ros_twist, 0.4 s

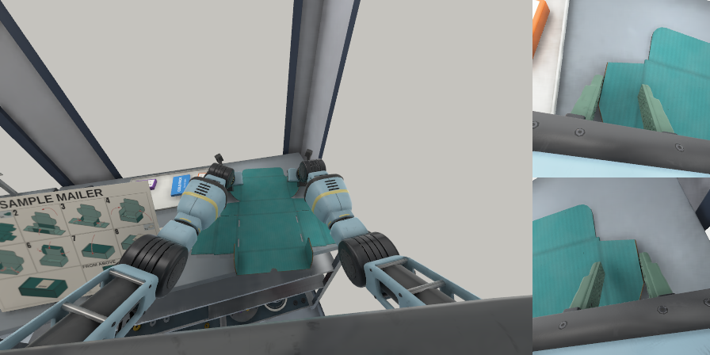R 699 -188 32, 63 7 -77, 0 -100 -9, 46. L 698 88 31, 63 -6 -77, 1 -100 8, 46. Base. Head -5 42. Camera 94 -7 599, 74 -6 -67, -9 -100 0

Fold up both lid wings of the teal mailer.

right_twist: {linear: {x: -0.001, y: 0.090, z: 0.070}, angular: {x: 0.03, y: -0.03, z: -0.01}}
right_gripper: {position: 0.046}
left_twist: {linear: {x: -0.001, y: -0.001, z: 0.004}, angular: {x: 0.00, y: 0.00, z: 0.00}}
left_gripper: {position: 0.046}
cmd_vel: {linear: {x: 0.000, y: 0.000}, angular: {z: 0.000}}
head: {pan: 0.00, tilt: 0.00}
